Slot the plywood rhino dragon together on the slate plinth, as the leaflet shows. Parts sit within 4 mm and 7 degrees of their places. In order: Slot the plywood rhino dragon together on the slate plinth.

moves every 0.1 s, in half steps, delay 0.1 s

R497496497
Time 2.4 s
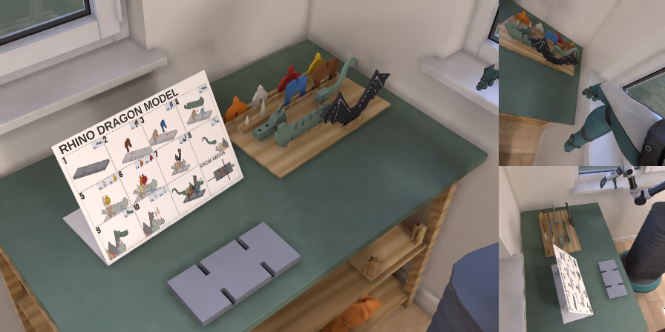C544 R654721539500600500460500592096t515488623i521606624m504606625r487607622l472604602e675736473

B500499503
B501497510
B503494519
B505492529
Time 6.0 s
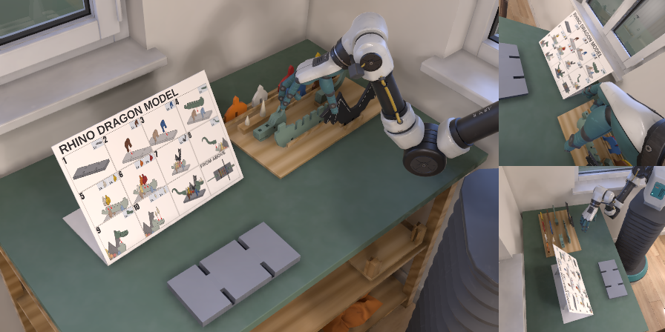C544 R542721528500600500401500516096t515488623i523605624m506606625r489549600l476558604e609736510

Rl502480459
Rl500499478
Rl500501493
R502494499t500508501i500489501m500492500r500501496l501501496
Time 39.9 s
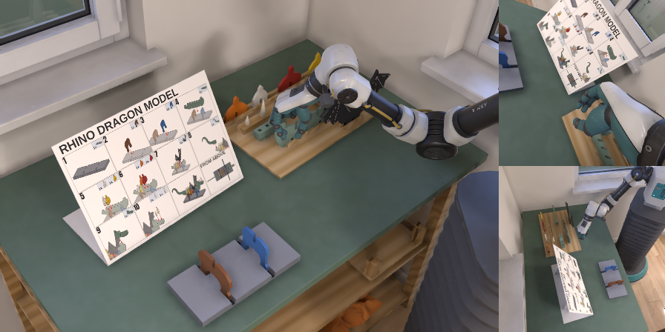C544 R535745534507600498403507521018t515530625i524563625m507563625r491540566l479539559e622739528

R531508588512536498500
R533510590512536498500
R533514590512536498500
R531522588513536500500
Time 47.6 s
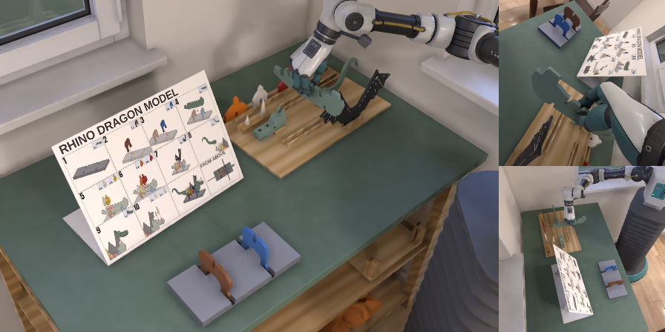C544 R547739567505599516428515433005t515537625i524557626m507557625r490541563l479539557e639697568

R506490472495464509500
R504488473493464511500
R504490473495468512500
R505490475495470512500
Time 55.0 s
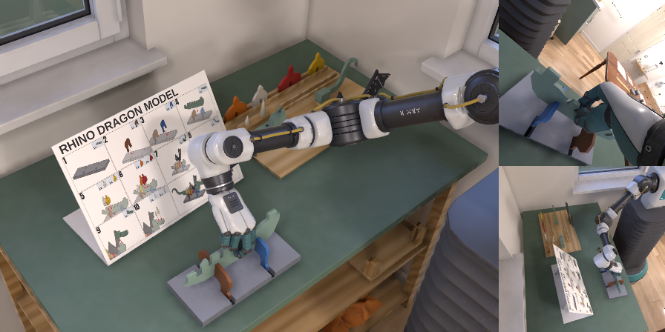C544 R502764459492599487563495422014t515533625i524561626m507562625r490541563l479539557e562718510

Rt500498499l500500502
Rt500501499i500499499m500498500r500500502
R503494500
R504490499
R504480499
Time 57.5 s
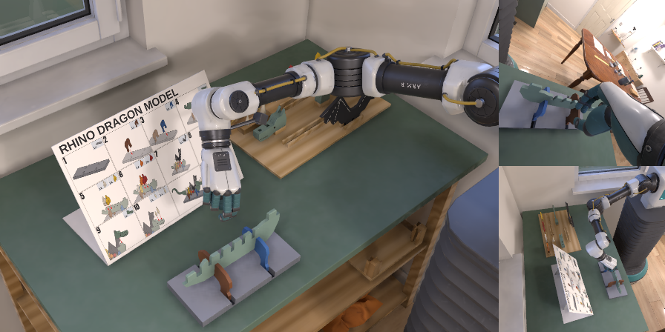C544 R495746470491599489529492405015t515531624i524562625m507562625r490541566l478539559e562697529

B500500479
B500500463
B500500450
B500500440
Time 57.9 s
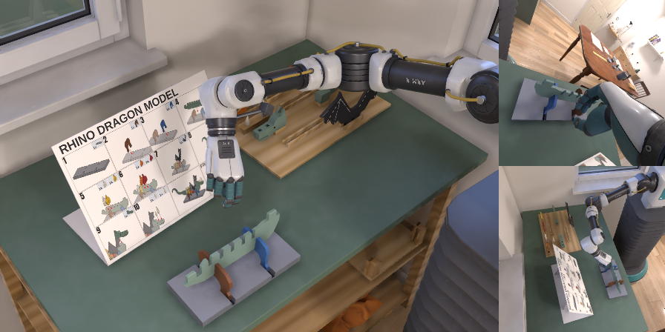C544 R499746485490599490519493402015t515531624i524562625m507562625r490541566l478539559e571697538

B500500433
R504496499 B500500429
B500500428
B500500433
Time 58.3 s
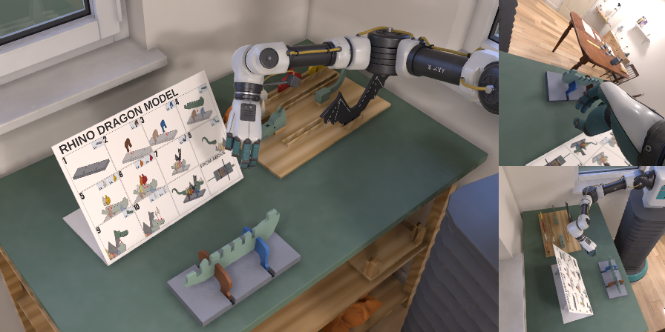C544 R509746513488599492501492400015t515531624i524562625m507562625r490541566l478539559e587697549

B500500441
B500500451
B500500463
B500500479
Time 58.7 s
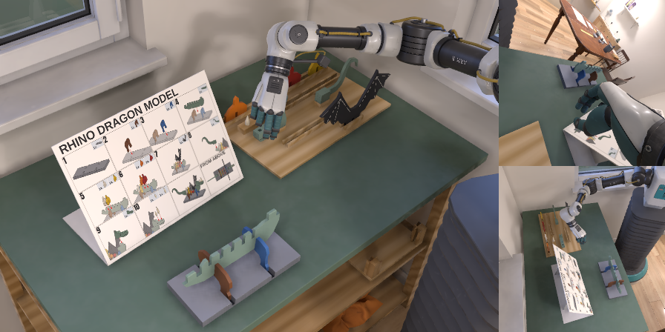C544 R523746536487599494484492402015t515531624i524562625m507562625r490541566l478539559e607697560

hold
hold
hold
hold
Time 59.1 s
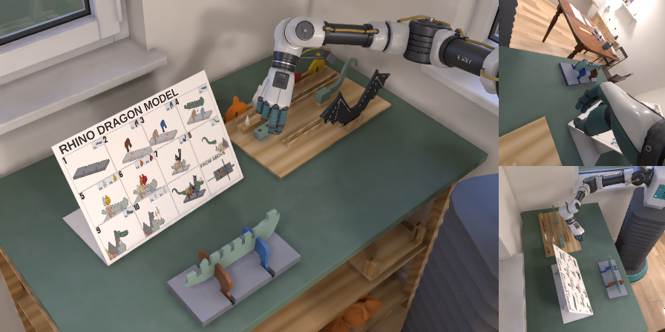C544 R525746539487599495482492402015t515531624i524562625m507562625r490541566l478539559e612697561

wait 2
Rt500497501i500504502m499498499
Rt500486502i499518503m498488489
Rt500470502i498532502m499482471
Rt500463498i495535497m500486463
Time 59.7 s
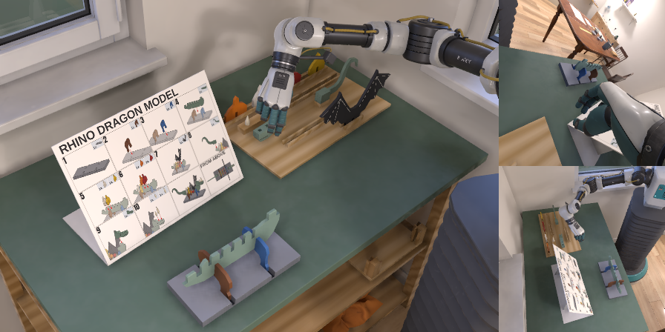C544 R525746539487599495482492402021t514527625i524569627m506557622r490541566l478539559e611697561

Rt500471496i492524495m501497466
Rt501485496m501501480
Rm501500490
Rm500499496
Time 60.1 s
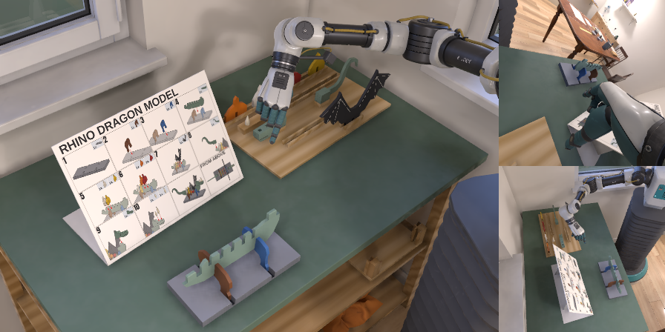C544 R525746539487599495482492402071t515489623i516605624m506544577r490541566l478539559e611697561

Rt500499500
R502498499500502500500t500517502i500489502
R500498503502504499500
R496498511502510496500i500487501
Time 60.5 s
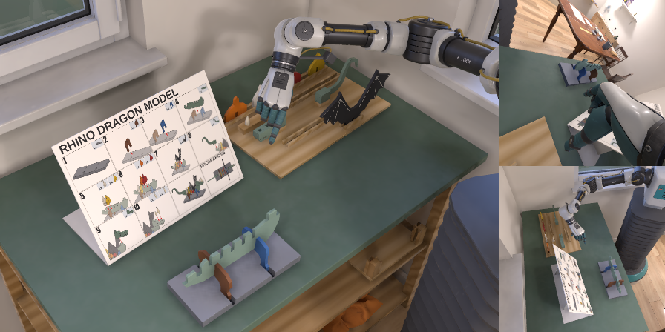C544 R525746539487599495482492402066t515492624i515602625m506544574r490541566l478539559e612697561

R495498519503518495500t500509500i500490500
R492498528505526493500t500511500i500490500
R490498535507530489500t500512500i500490500
R488498539507534489500t500510500i500490500
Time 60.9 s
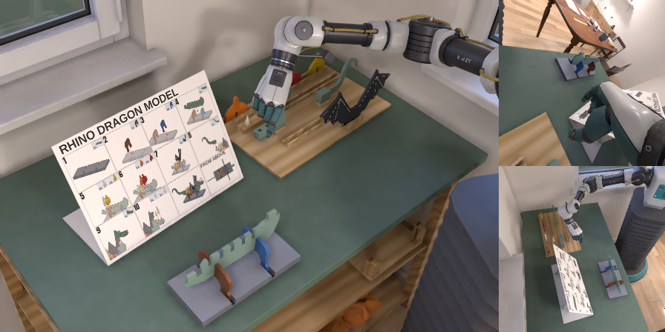C544 R523746544491600499467496406037t515512625i515584626m506544574r490541566l478539559e611697561

R488498539505536491500t500508499i500490499
R489498540505538491500t500509499i500488499
R492498540505538491500t500509500i500487500
R492498540505536491500t500506500i500492500
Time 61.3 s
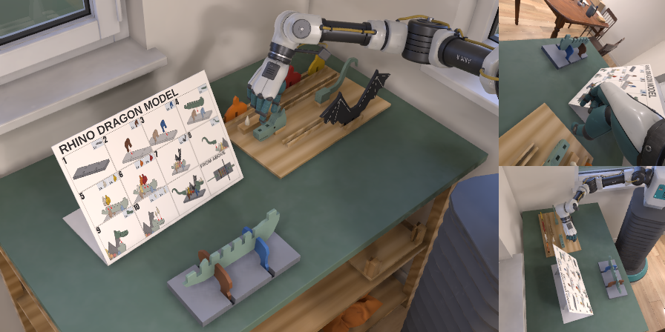C544 R520746553499600504444503417018t515524624i515571625m506543574r490541566l478539559e611697561

R492498540504536492500t500503499i500496499m500500499
R493498539505538493500t500503500i500497500m501500500
R493498539505538493500t500502499i500496499m501500500
R493498539503538495500t500507498i501492498m500500498r500500498l500500498
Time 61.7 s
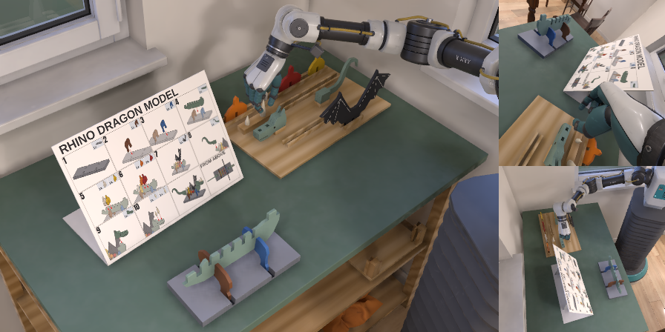C544 R519747561506600506426508433010t515529624i516564625m506543574r490541566l478539559e610697561

R495498538503538495500t499500500i500499500m499500500r500499500l501500500
R496498539505538496500t500504500i500497500m499500499r500500499l501500499
R497500541503538497500t500498501i499503501m500500501r500500501l500500501
R499500540503538497500t501505499i501495499m500500499r500500499l500500499
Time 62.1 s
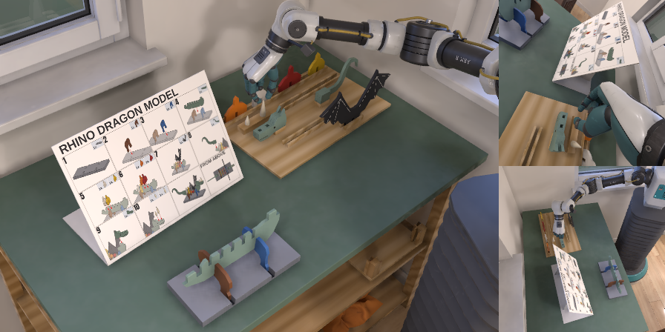C544 R517747570512599505411513456005t515532623i516560625m506543573r490540565l479539559e610698560

R499500540503538497500t500498501i500504501m500500501r500500501l500500501
R499500540502538499500
R501500538503538500500i499504501
R501500538503538500500m500500501
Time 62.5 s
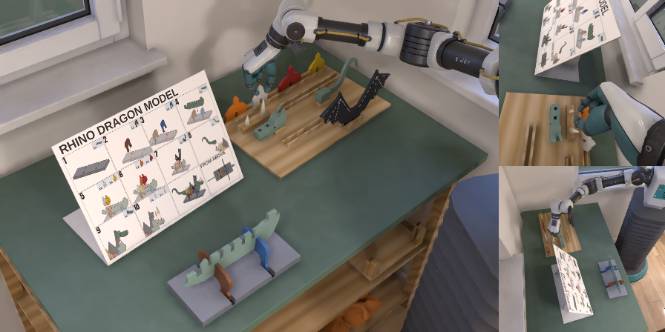C544 R517748580515599502402515486006t515532624i516562625m506543574r490540566l479539559e610699560

R501502538503538500500
R501502538504538502500
R502504537503538503500
R503502539503538503500
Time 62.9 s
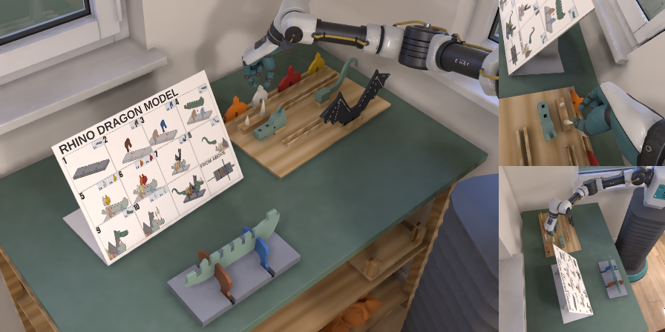C544 R516749587515599500402515510007t515531624i515562625m506543574r490540566l479539560e609700559

R505504537504538505500
R505506537505538506500
R506508539504538507500
R505510537504536507500
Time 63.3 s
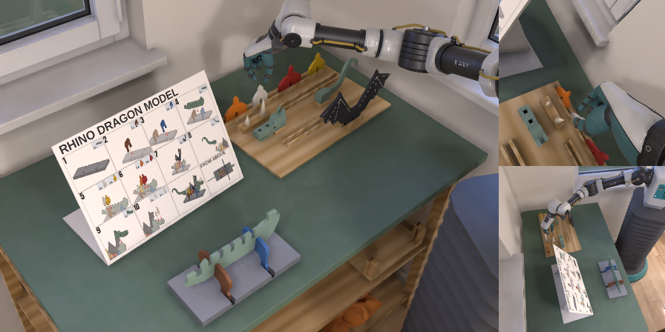C544 R516751596511599499408511537007t515531624i515562625m506543574r490540566l479539560e609702558

R506512536504536507500
R507516533504536507500
R507518531505532509500
R506522526505528509500
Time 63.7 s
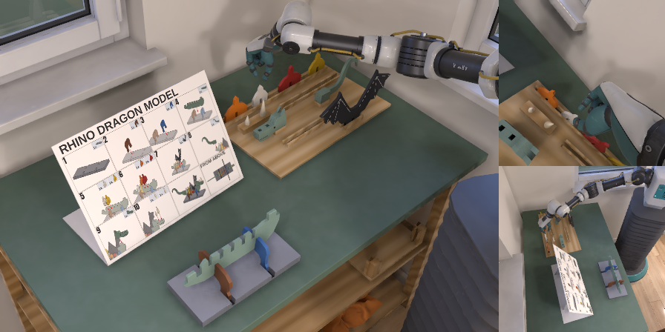C544 R517754604506600498420506560007t515531624i515562625m506543574r490540566l479539560e608705556

R507526521504522507500
R503526513504516505500
R504520505
R503512500501502502500
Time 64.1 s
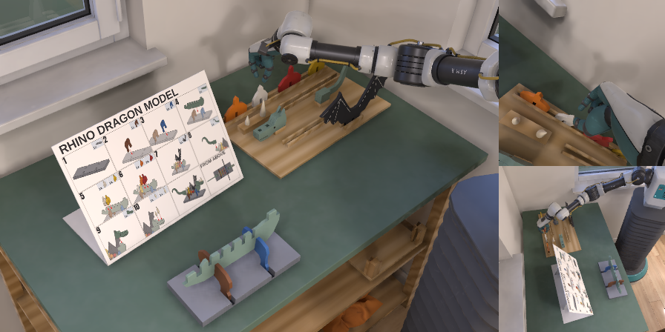C544 R517760609500600500431500572007t515531624i515562625m506543574r490540566l479539560e606709553

hold
hold
hold
hold
hold
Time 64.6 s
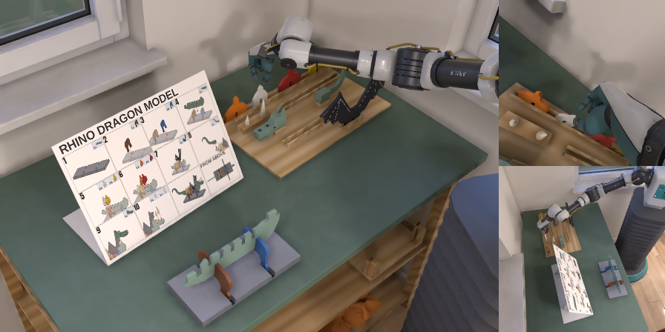C544 R517762610500600500432500573007t515531624i515562625m506543574r490540566l479539560e606711552

R505494496
hold
hold
hold
R503502497499502498500
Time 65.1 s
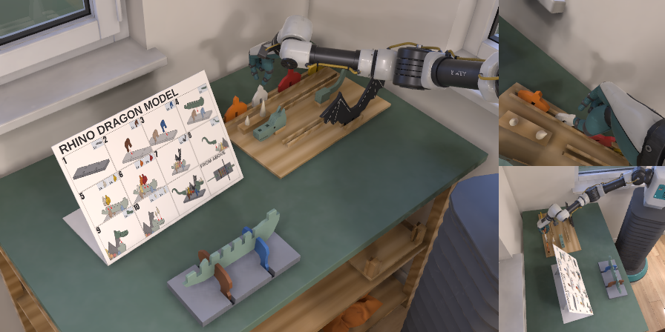C544 R517762609500600500432500573007t515531624i515562625m506543574r490540566l479539560e606710553

R503510497
R502520496
R502522496
R502518496
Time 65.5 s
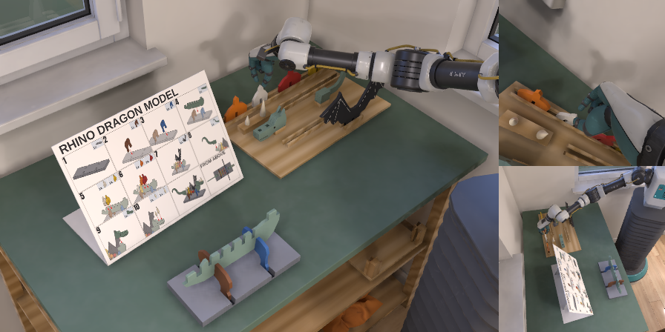C544 R517765609500600499432501574007t515531624i515562625m506543574r490540566l479539560e604712550

R503508497
R503502497
hold
hold
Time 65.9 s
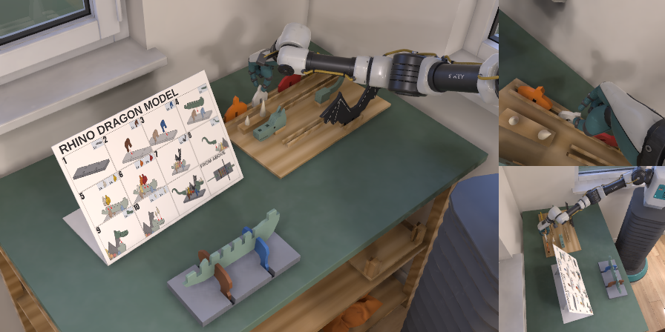C544 R517768610500600500432501574007t515531624i515562625m506543574r490540566l479539560e604713549

Rt500505500i501495500
hold
Rt500505500i501495500
Rt500505500i500495500
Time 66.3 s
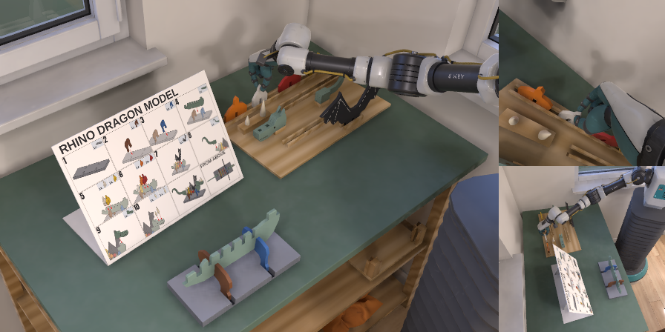C544 R517768610500600500432501574001t515535624i516558626m506543574r490540566l479539560e603713549

Rt500505500i500495500
Rt500502499i500497499m500500499
Rt500502498i500497498m500500498r500500499l500500499
Rm500500497r500500498l500500498
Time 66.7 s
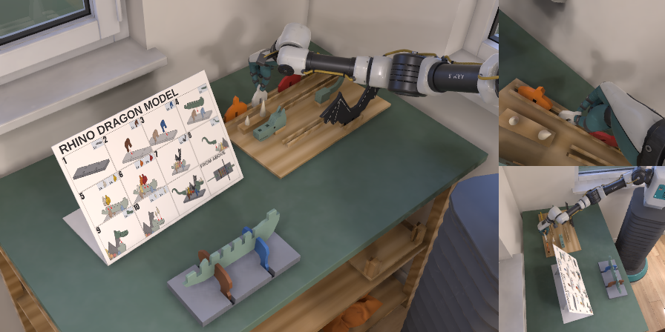C544 R517768610500600500432501574000t515536625i516556626m506543574r490540566l479539560e603713549

Rt500503499r500500497
Rm500500498l501500498
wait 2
R503488497
R503478497
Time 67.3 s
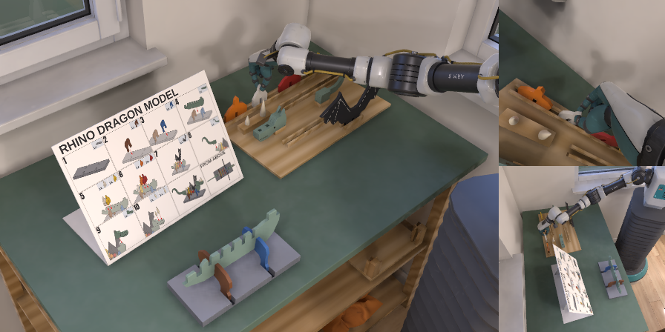C544 R517768610500600500432501574000t515536624i516556625m506544571r490540563l479539557e603713549

R503464497
R503456495
R501442486500496500500
R500434472500492500500
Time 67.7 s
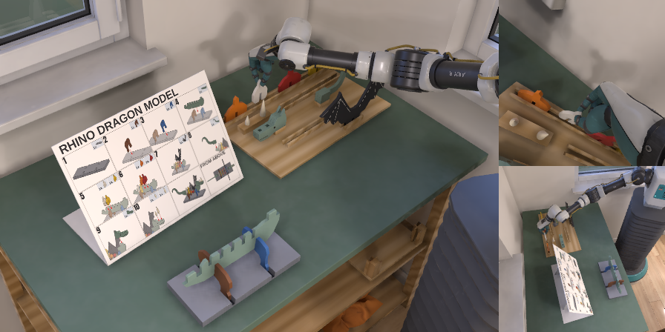C544 R517761609500600500432500573000t515536624i516556625m506544571r490540563l479539557e607709553

R494426448500486500500
R489428424500480500500
R485432406499476498500
R484440396499474498500
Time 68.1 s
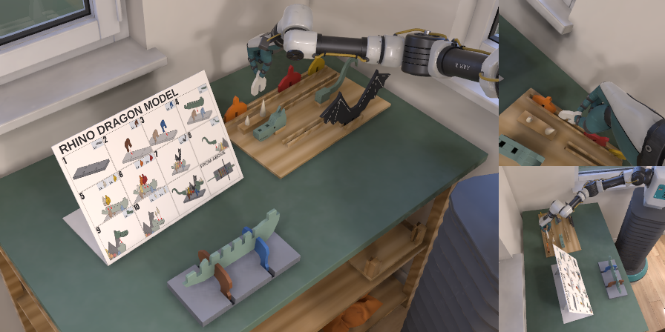C544 R515749600500600500426500567000t515536624i516556625m506544571r490540563l479539557e612703559

R482448393498472501500
R483454392498470501500
R482460393499470498500
R479462390499470498500
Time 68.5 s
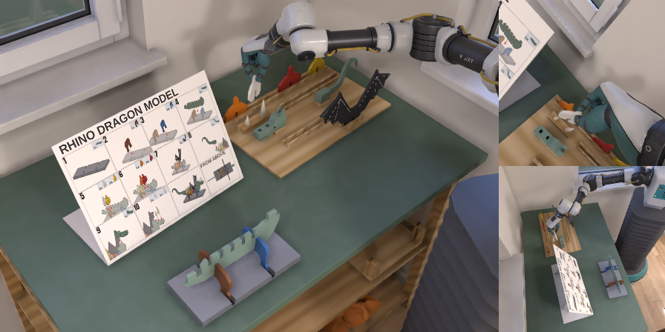C544 R512739579500600500414500551000t515536624i516556625m506544571r490540563l479539557e615695563

R480466387498470501500
R481468389500472500500
R481470389500472500500
R478472386500470500500
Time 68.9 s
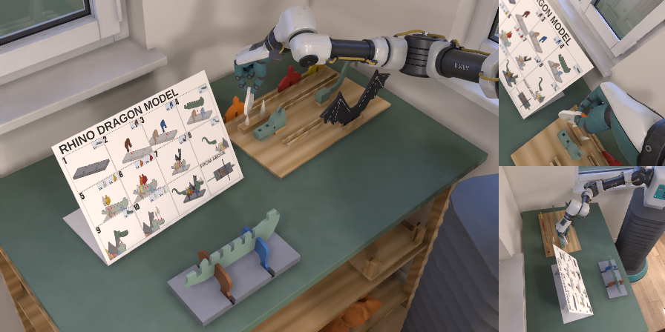C544 R507731553501600500405501530000t515536624i516556625m506544571r490540563l479539557e605711552

R480476387500468500500
R480478387500470500500
R480478387500470500500
R480480384499470498500
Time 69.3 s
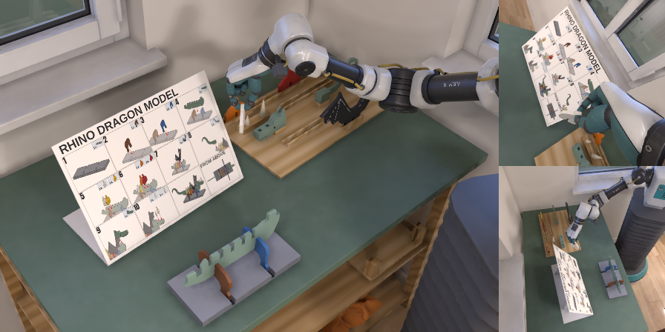C544 R503727530500600500400500508000t515536624i516556625m506544571r490540563l479539557e593722533

R481482386499470498500
R481484386500470500500
R481486386498470501500
R481490389498470501500
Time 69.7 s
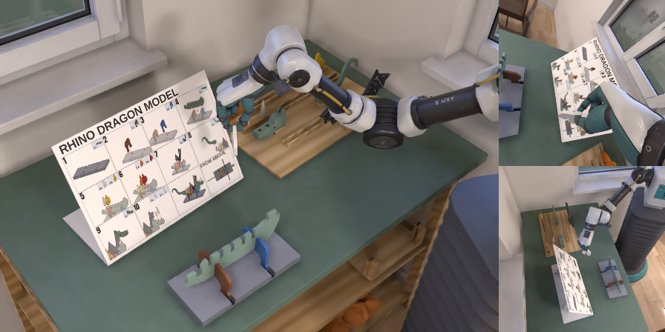C544 R499724506501600500401501486000t515536624i516556625m506544571r490540563l479539557e582726510

R481492389500470500500
R481494386501470502500
R483498385501470502500
R482502387500470500500
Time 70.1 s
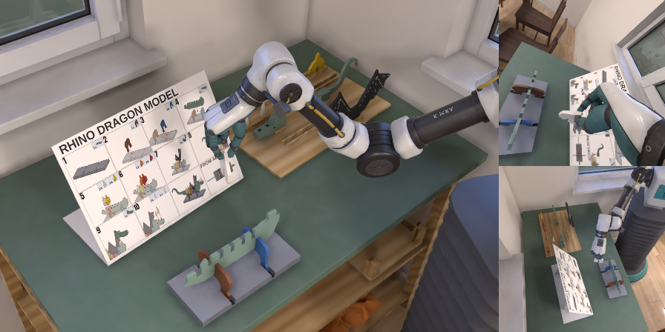C544 R495723486501600500405501467000t515536624i516556625m506544571r490540563l479539557e577725494

R482508387500470500500
R482514390498470501500
R483524397498472501500
R486530413498478501500
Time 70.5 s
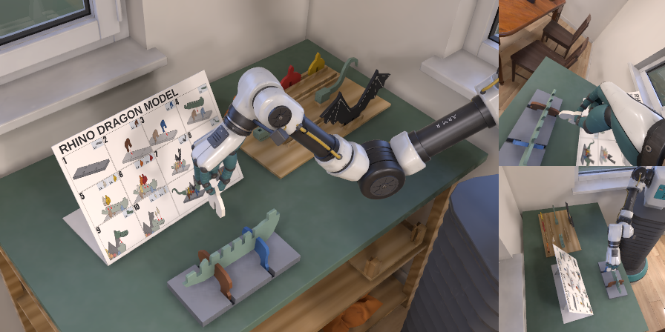C544 R491725462501600500415501448000t515536624i516556625m506544571r490540563l479539557e575722477

R492536437500484500500
R496536457501488502500
R499530477
R502522490498498501500
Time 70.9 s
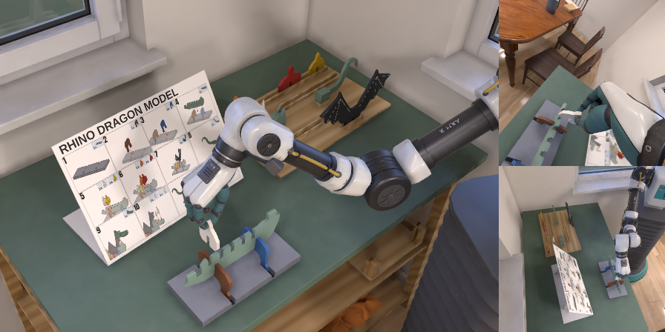C544 R488733448501600501423501437000t515536624i516556625m506544571r490540563l479539557e575720468

R502510496
R502502499
hold
hold
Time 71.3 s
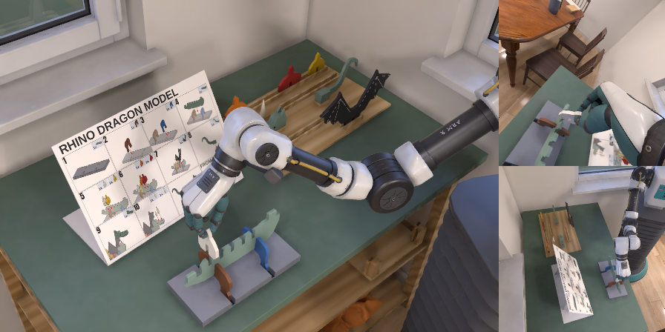C544 R488736447500600500423500436000t515536624i516556625m506544571r490540563l479539557e576721468

hold
hold
R503498500
hold
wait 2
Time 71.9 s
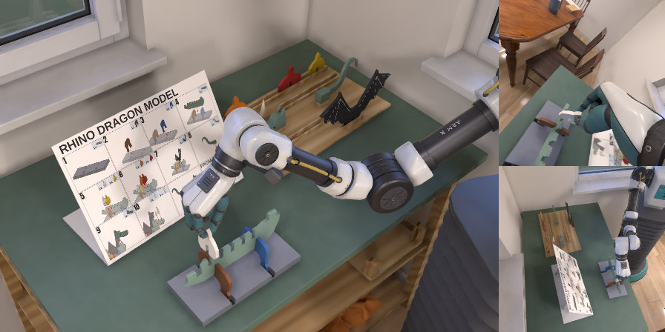C544 R488736447500600500423500436000t515536624i516556625m506544571r490540563l479539557e576721468

R503500497500502500500
R504506499498506501500
R504516499
R503520500500504500500
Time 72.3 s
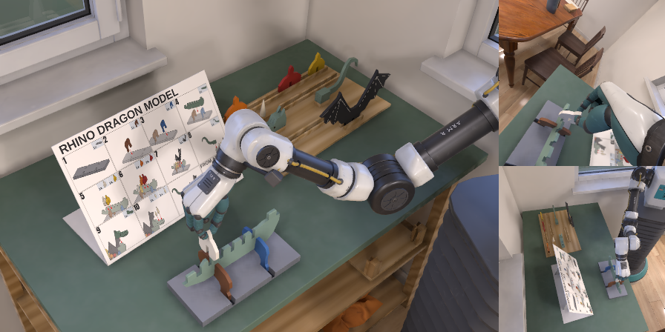C544 R488738447500600499421499438000t515536624i516556625m506544571r490540563l479539557e578723468

R503520500500502500500
R502518499
R502518499
R502518499
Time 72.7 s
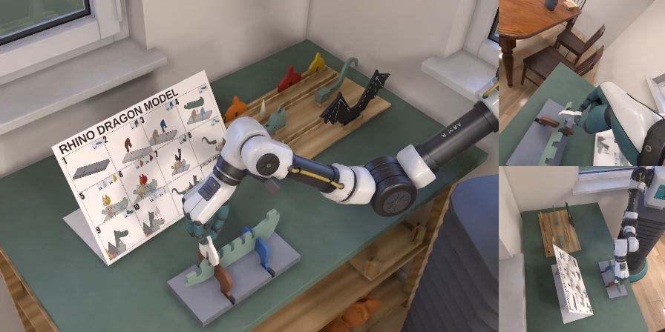C544 R488743448500600499421499439000t515536624i516556625m506544571r490540563l479539557e579724469

R503524497
R503530497
R504534499
R502528499
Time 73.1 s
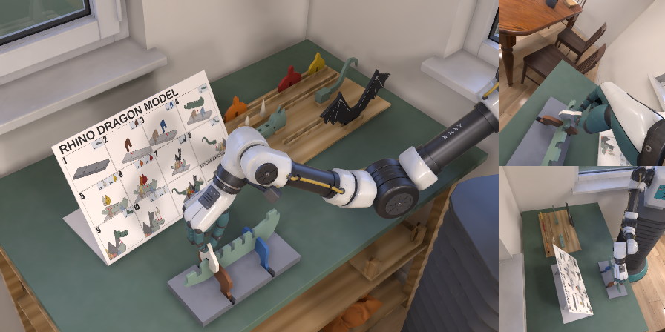C544 R488750447500600499421499439000t515536624i516556625m506544571r490540563l479539557e581727469

R502520499
R502512499
hold
hold
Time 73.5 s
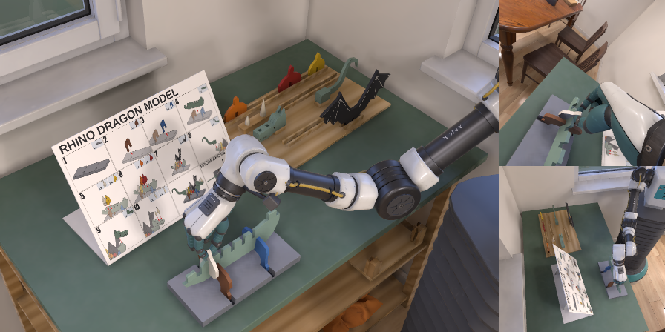C544 R488753448500600499421499439000t515536624i516556625m506544571r490540563l479539557e581727469

R503498500
hold
hold
R503496497
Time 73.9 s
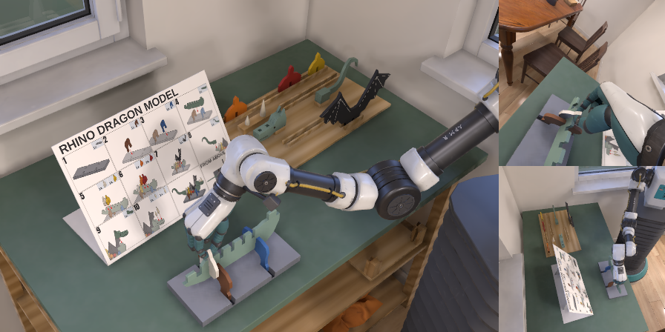C544 R488754448500600499421499439000t515536624i516556625m506544571r490540563l479539557e582728470

hold
Rt500501500i500499500
Rt500501500i500499500
Rt500498500i500502500
Rt500498500i500502500
Rt500498500
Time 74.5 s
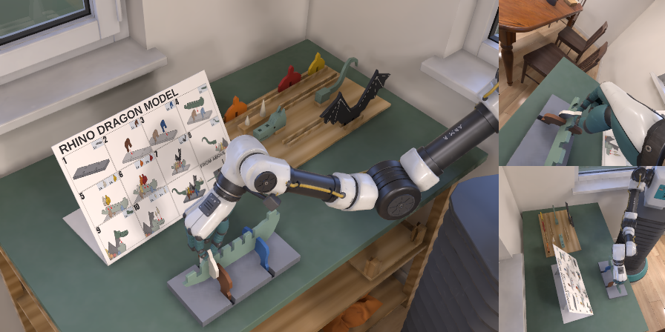C544 R488753448500600499421499439000t515535624i516557626m506544571r490540563l479539557e582728469

Ri499502500
Rm500500502r500500502l500500501
Ri500502500l500500502
R502494499m500500502r500500502
R502490499i500501500m500500502r500500502l500500502
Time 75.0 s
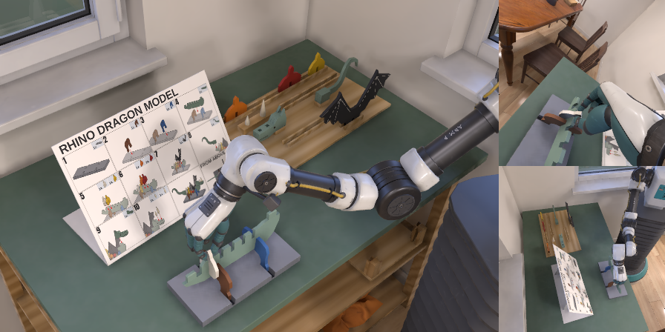C544 R488753448500600499421499439003t515534624i516560625m506544573r490540564l479539558e582728469

R502482499
R502472499
R505458509500502500500
R508446525500506500500
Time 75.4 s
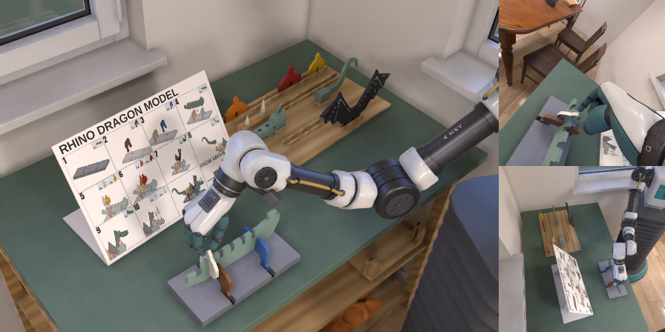C544 R488750448500600499421499439003t515534624i516560625m506544574r490540566l479539560e581727469

R509446552500512500500t500497500i499503500
R512460581500518500500
R516480598500520500500
R518496604502522499500
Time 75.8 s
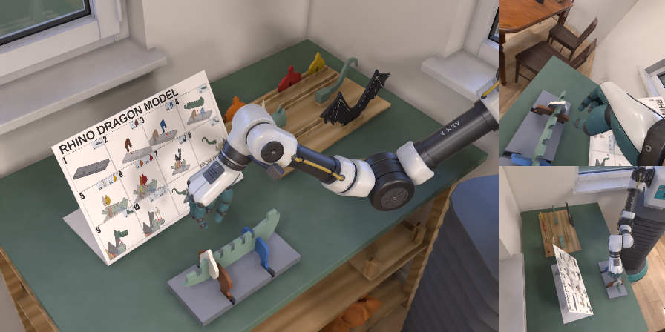C544 R490741463499600499414499449007t515531624i515563625m506544574r490540566l479539560e580729479

R517504603502524499500
R516510601500522500500
R515512594500520500500
R514514587500520500500
